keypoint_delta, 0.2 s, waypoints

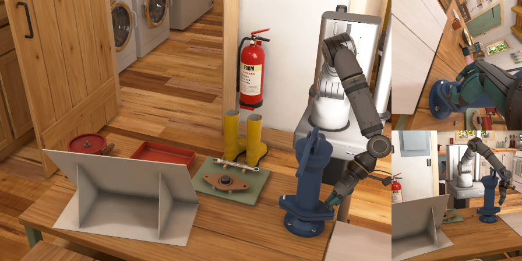R 376 941 1078, -28 95 13, -73 -12 -67, 9, tips 15 24 91, 15 55 92, 6 36 62. Base. Camera 1035, -1 53 85, 100 2 0

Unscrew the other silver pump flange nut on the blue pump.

R495505494508496525500499521t500500500m500500500 B500500499
